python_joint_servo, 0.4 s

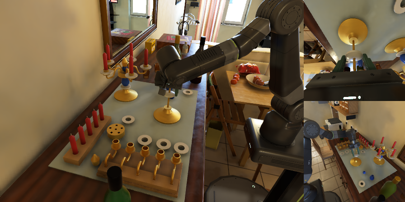R joints -26 40 72 -27 83 -57, 591 85 136, -1 -50 -86, 100 0 0, 53. Torso joints 513. Base. Camera 503 825 563, 18 -82 -54, -97 -25 4
arm.servo_j([-0.456, 0.697, 1.263, -0.470, 1.451, -0.990])
arm.gripper.move(0.053)
torso.move(0.513)
base.move(0.000, 0.000, 0.000)

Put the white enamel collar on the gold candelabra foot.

arm.servo_j([-0.456, 0.757, 1.325, -0.479, 1.341, -0.933])
arm.gripper.move(0.050)
